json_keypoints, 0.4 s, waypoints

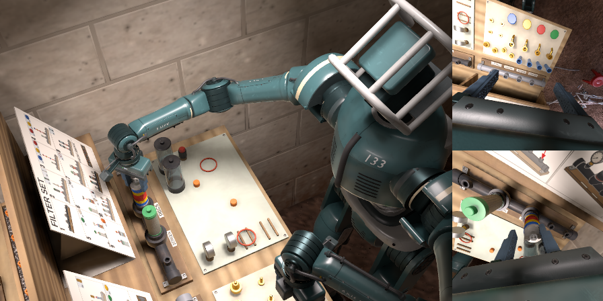R 552 -406 198, 1 1 -100, 59 -81 0, 44. L 407 199 413, 0 0 -100, 0 100 0, 110. Base. Camera 721 585 1530, -27 -57 -78, -88 48 -5
{"right": {"points": [551.0, -406.6, 317.7, 532.7, -380.0, 197.8, 570.6, -431.5, 197.6]}, "left": {"points": [406.7, 199.3, 532.9, 406.6, 264.3, 412.9, 406.6, 134.3, 413.0]}, "base": [0.0, 0.0, 0.000]}

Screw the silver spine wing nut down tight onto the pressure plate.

{"right": {"points": [541.3, -421.3, 316.7, 521.0, -396.2, 196.8, 561.1, -446.1, 196.7]}, "left": {"points": [406.1, 198.9, 533.3, 406.1, 263.9, 413.3, 406.1, 133.9, 413.2]}, "base": [0.0, -0.1, 0.000]}
